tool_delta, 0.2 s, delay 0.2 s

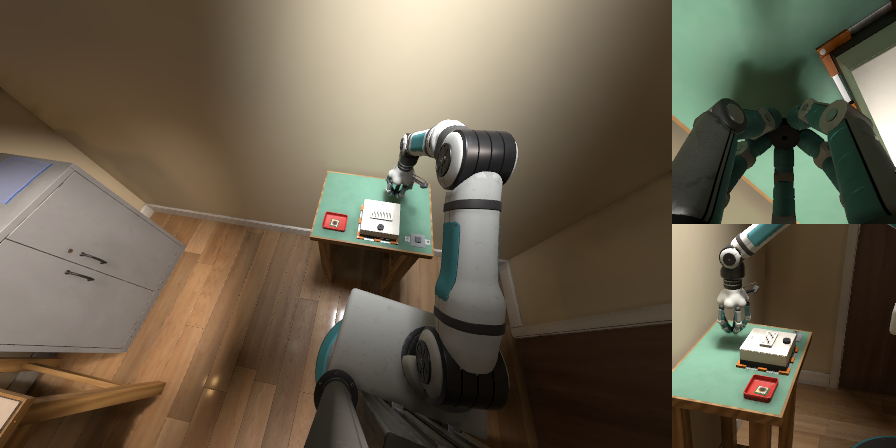R 262 769 619, 0 100 1, -99 0 13, 20, tips 0 -17 146, 17 -6 146, 11 14 146, -11 15 146, -16 -6 147. Camera 834, 0 86 51, 100 0 0

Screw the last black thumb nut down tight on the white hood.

R542529477500501398485t500508496i487504493m492490493r507490493l512504493
